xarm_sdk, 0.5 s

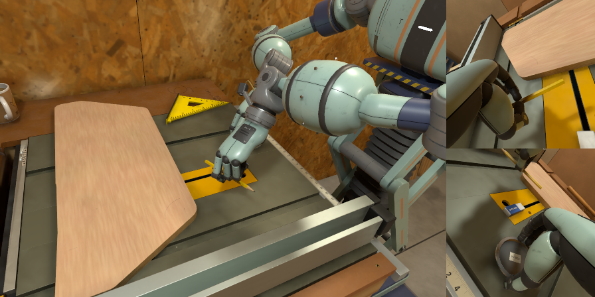R 432 -167 20, 6 2 -100, 91 42 6, 65, tips 15 6 124, 21 86 126, 4 87 126, -12 80 122. L 580 -1 53, 0 0 -100, -92 -39 0, 0, tips 18 -42 104, 19 -59 107, 6 -45 63, -10 -43 56. Camera 823 417 488, -38 -71 -59, -90 43 6
right.set_servo_cartesian([431.7, -166.7, 20.0, 176.6, 0.4, 114.7])
right.set_gripper_position(576)
right.move_thumb(15.1, 6.4, 124.5)
right.move_index(21.3, 85.7, 125.5)
right.move_middle(3.9, 87.3, 125.6)
right.move_ring(-12.3, 80.4, 121.7)
left.set_servo_cartesian([579.7, -0.5, 53.1, 180.0, 0.2, -66.9])
left.set_gripper_position(0)
left.move_thumb(18.3, -41.6, 104.1)
left.move_index(18.9, -59.0, 107.1)
left.move_middle(6.3, -45.2, 62.6)
left.move_ring(-10.1, -42.8, 55.7)

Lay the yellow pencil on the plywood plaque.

right.set_servo_cartesian([431.4, -166.4, 20.2, 176.6, 0.4, 114.7])
right.set_gripper_position(446)
right.move_thumb(15.5, 27.2, 122.7)
right.move_index(20.9, 74.6, 125.4)
right.move_middle(3.7, 77.1, 124.4)
right.move_ring(-12.3, 80.2, 121.7)
left.set_servo_cartesian([670.4, -65.9, 44.5, 179.7, 0.2, -83.5])
left.move_thumb(20.2, -51.8, 98.2)
left.move_index(20.3, -49.9, 103.2)
left.move_middle(6.3, -44.3, 63.2)
left.move_ring(-10.1, -42.6, 56.0)
